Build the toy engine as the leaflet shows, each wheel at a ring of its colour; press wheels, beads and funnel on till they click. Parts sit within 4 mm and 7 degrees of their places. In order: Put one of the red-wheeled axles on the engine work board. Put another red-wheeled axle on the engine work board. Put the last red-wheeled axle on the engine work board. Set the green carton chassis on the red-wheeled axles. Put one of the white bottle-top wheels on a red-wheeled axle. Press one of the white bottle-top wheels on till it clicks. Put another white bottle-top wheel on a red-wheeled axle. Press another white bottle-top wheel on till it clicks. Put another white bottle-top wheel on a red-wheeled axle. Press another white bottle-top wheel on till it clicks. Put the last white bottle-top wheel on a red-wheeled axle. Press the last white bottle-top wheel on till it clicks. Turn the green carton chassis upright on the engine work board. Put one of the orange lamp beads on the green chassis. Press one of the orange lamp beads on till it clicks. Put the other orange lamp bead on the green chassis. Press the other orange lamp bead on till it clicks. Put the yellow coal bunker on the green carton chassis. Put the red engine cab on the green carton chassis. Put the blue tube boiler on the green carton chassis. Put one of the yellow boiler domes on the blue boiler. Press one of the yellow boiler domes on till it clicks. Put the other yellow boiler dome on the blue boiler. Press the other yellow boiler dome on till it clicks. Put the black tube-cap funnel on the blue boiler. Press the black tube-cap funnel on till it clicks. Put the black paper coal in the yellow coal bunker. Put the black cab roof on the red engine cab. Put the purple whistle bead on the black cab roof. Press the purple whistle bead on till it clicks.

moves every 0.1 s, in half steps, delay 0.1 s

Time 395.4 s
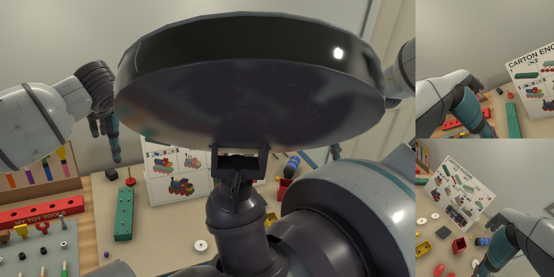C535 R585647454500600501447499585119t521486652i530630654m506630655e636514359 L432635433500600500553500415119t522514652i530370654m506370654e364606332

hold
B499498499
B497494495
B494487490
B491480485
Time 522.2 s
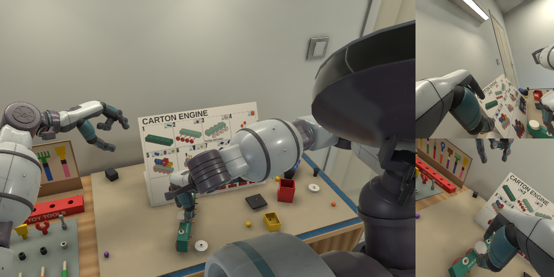C535 R484680418499600500458499591025t521526653i522589655m509555592e600623444 L434639448556580521456551426034t522480653i521404654m509446593e405648315

R500522500
R500522500
R498516501
hold
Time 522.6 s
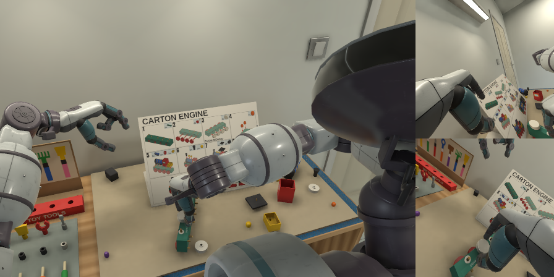C535 R484684418499600500458499591025t521526653i522589655m509555592e600626443 L434639448556580521456551426034t522480653i521404654m509446593e405648315

R500502500
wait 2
Rt500503500i500496500
Rt500505500i500495500
Ri500495500
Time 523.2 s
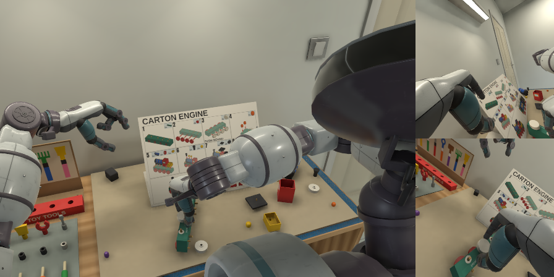C535 R484685418499600500458499591024t521527653i522588655m509555592e600626443 L434639448556580521456551426034t522480653i521404654m509446593e405648315

Rt500504500i500495500
Rt500501500i500497500
Rt501504499i501494499m500500498
Rt501506499i501493498m500499496
hold
Rt500509498i501492498m500500496
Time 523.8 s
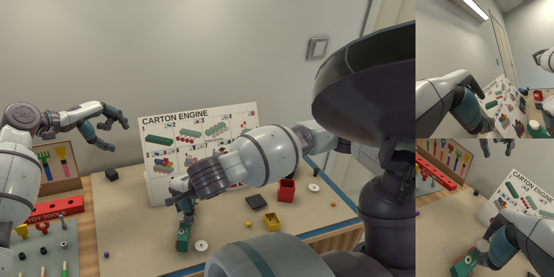C535 R484685418499600500458499591019t521530653i523584655m509554590e600626443 L434639448556580521456551426034t522480653i521404654m509446593e405648315

Rm500500496
Rm500500496
hold
R500496500t501508499m500500496
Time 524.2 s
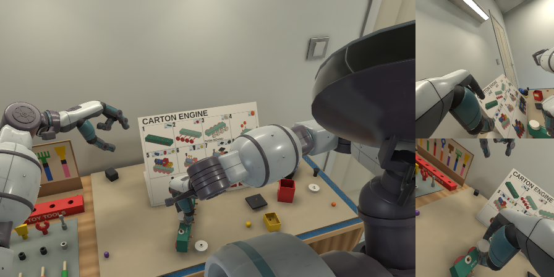C535 R484685418499600500458499591018t521530653i523584655m509554586e600626443 L434639448556580521456551426034t522480653i521404654m509446593e405648315

R500492500e501488502
R500490500m500500496
hold
Rm500501497
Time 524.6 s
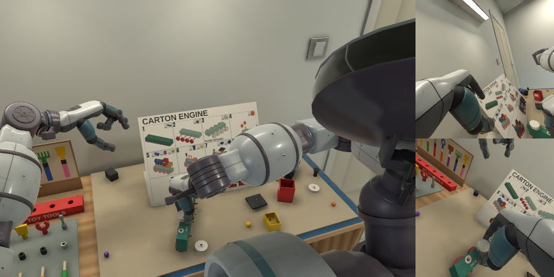C535 R484683418499600500458499591018t521530653i523584655m509554582e600625443 L434639448556580521456551426034t522480653i521404654m509446593e405648315

hold
hold
R500504500
R500510500
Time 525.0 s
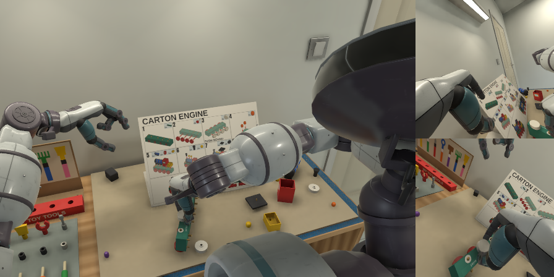C535 R484683418499600500458499591019t521530653i523584655m509555579e600625443 L434639448556580521456551426034t522480653i521404654m509446593e405648315

hold
hold
hold
hold
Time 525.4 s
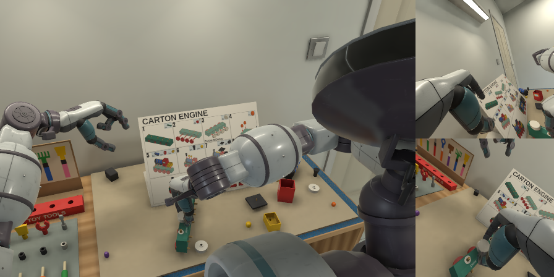C535 R484685418499600500458499591019t521530653i523584655m509555579e600626443 L434639448556580521456551426034t522480653i521404654m509446593e405648315

Rt501504499i501496499
Rt500501500i500499500
Rt500499500i500501500
hold
Rt500499500i500501500
Rt500499500i500501500
Rt500495500i499505500m500500501
Rt500492500i499509500m500499507
Rt500492500i499509500
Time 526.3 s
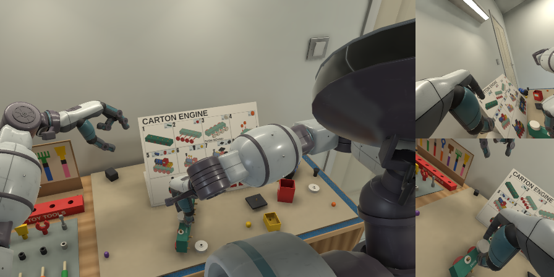C535 R484685418499600500458499591023t521527653i522587655m509555579e600626443 L434639448556580521456551426034t522480653i521404654m509446593e405648315

Rm500500507
Rm499500507
Rm499500507
hold
